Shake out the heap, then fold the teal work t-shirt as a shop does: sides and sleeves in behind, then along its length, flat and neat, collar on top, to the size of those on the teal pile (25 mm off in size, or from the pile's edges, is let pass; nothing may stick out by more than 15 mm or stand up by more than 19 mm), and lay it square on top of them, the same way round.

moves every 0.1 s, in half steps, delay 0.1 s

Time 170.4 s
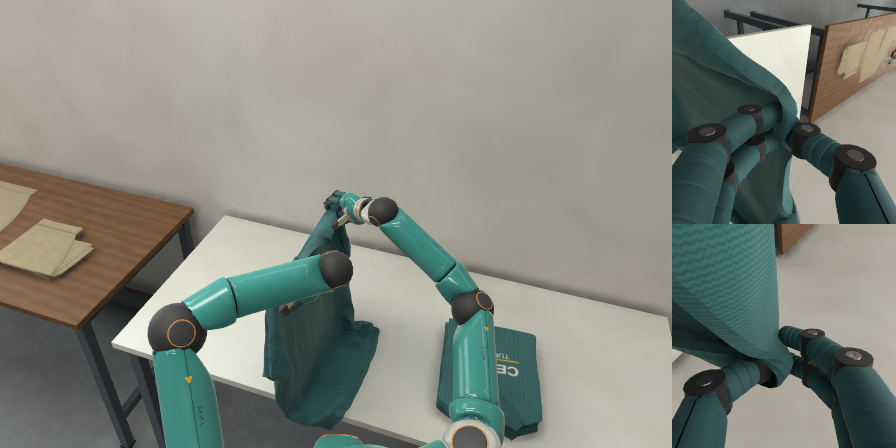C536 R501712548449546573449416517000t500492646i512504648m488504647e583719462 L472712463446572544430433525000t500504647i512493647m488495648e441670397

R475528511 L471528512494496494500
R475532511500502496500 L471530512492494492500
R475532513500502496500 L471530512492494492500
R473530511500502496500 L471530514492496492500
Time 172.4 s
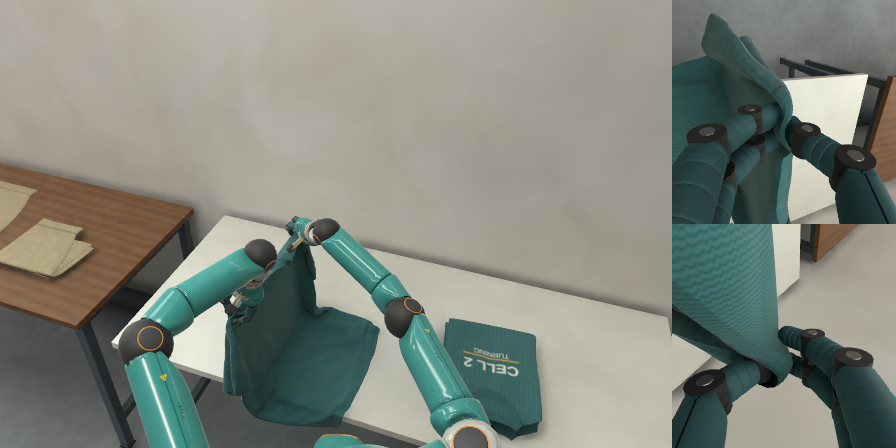C536 R475742559461556573437426523000t500492646i512504648m488504647e545725460 L444742475465593513413462532000t500504647i512493647m488495648e422690407

hold
hold
E505505
E523523
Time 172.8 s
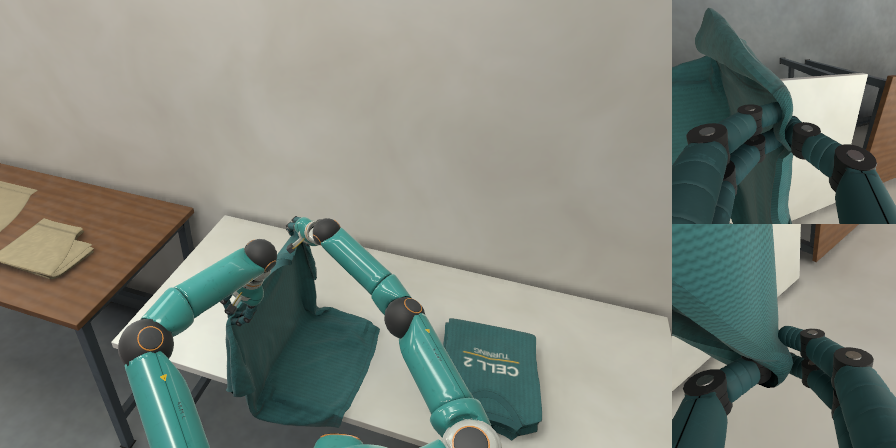C536 R475743559461556573437426523000t500492646i512504648m488504647e545725460 L444742475465593513413462532000t500504647i512493647m488495648e421690407

E546546
E558558
E549549
hold
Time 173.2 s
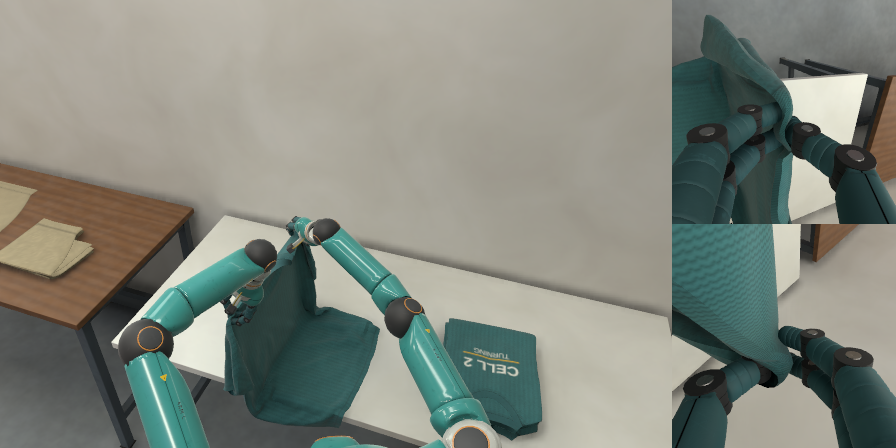C536 R475743559461556573437426523000t500492646i512504648m488504647e545725460 L444742475465593513413462532000t500504647i512493647m488495648e421690407

hold
hold
hold
hold
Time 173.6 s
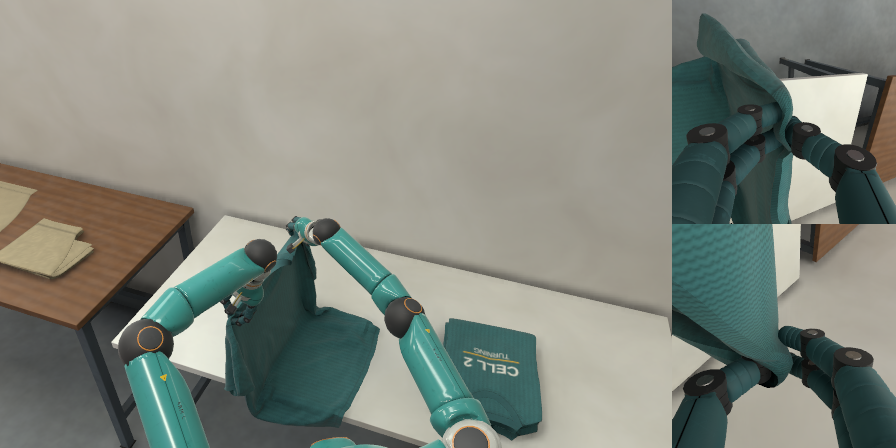C536 R475743559461556573437426523000t500492646i512504648m488504647e545725460 L444742475465593513413462532000t500504647i512493647m488495648e421690407

hold
hold
hold
hold
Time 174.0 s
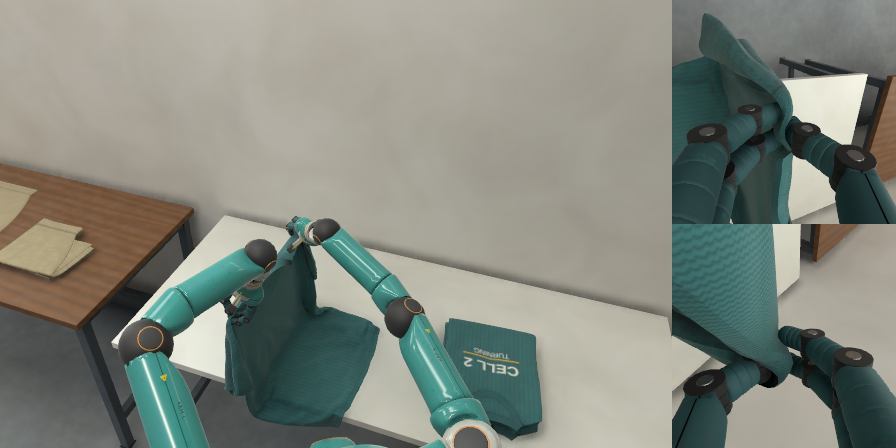C536 R475743559461556573437426523000t500492646i512504648m488504647e545725460 L444742475465593513413462532000t500504647i512493647m488495648e421690407

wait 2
R502500500 L502500498
R502500498 B501501500
R504500499 L504500499
R504500499 L504500499 B502502500
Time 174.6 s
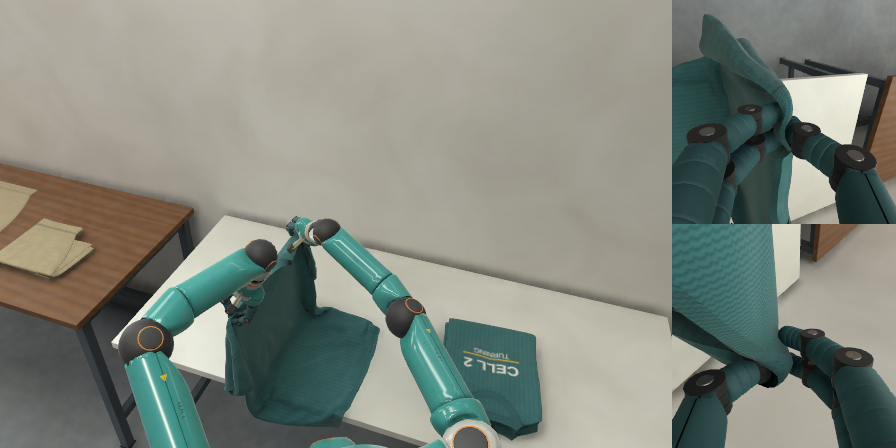C536 R476743559460556573437426523000t500492646i512504648m488504647e546726460 L444742475464593513413462532000t500504647i512493647m488495648e421690407

R508500500 L507500497 B502503500
R511498498 L507498495 B502504500
R509500498 L507500495 B503504500
R511500496 L509500494 B504504500
